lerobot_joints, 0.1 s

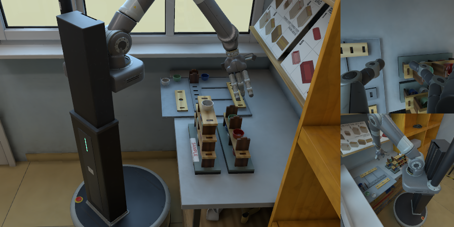R joints 8 40 -38 110 18 26 74, 485 -412 198, 8 -35 -93, -74 -65 18, 58, tips 0 -42 176, 30 124 157, 0 39 178, -30 122 159. Torso joints 860. Base. Camera -738 -1117 1015, 59 57 -58, 70 -71 1
{"j1.pos": 7.6, "j2.pos": 39.5, "j3.pos": -37.8, "j4.pos": 110.2, "j5.pos": 18.1, "j6.pos": 25.5, "j7.pos": 73.9, "grip.pos": 38, "thumb_x.pos": 0.0, "thumb_y.pos": -41.9, "thumb_z.pos": 175.6, "index_x.pos": 30.3, "index_y.pos": 124.1, "index_z.pos": 157.4, "middle_x.pos": 0.0, "middle_y.pos": 39.2, "middle_z.pos": 178.1, "ring_x.pos": -30.3, "ring_y.pos": 122.2, "ring_z.pos": 159.3, "t1.pos": 860.3, "forward.pos": 0.0, "left.pos": 0.0, "turn_left.pos": 0.0}

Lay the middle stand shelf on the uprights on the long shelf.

{"j1.pos": -0.9, "j2.pos": 46.7, "j3.pos": -45.5, "j4.pos": 103.9, "j5.pos": 18.3, "j6.pos": 36.9, "j7.pos": 86.8, "grip.pos": 38, "thumb_x.pos": 0.0, "thumb_y.pos": -41.1, "thumb_z.pos": 175.6, "index_x.pos": 30.3, "index_y.pos": 124.7, "index_z.pos": 157.6, "middle_x.pos": 0.0, "middle_y.pos": 39.2, "middle_z.pos": 178.4, "ring_x.pos": -30.3, "ring_y.pos": 124.9, "ring_z.pos": 156.7, "t1.pos": 860.0, "forward.pos": 0.0, "left.pos": 0.0, "turn_left.pos": 0.0}
